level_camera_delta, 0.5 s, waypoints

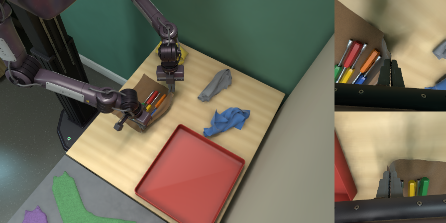R -79 1102 540, 19 98 0, -84 16 53, 2. L 43 1086 714, 9 98 -15, 99 -10 -5, 2. Base. Camera 1957, 2 88 48, 100 -2 0

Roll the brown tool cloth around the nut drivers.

R481494511493500489498 L475493518493514488498 B500500500
